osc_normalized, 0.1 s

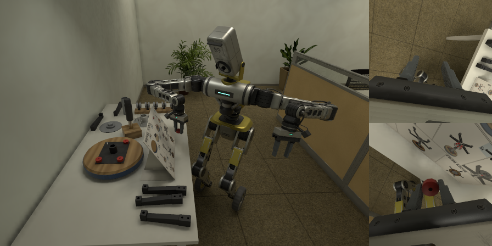R 300 -196 160, 0 0 -100, -6 -100 0, 35. L 319 391 255, 29 0 -96, 63 -75 19, 52. Base. Camera 1169 419 839, -72 -48 -51, -55 83 1

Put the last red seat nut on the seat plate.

[0.000, 0.000, 0.000, 0.000, 0.000, 0.000, 0.46, 0.000, 0.000, 0.000, 0.000, 0.000, 0.000, 0.06, 0.050, 0.002, 0.083]
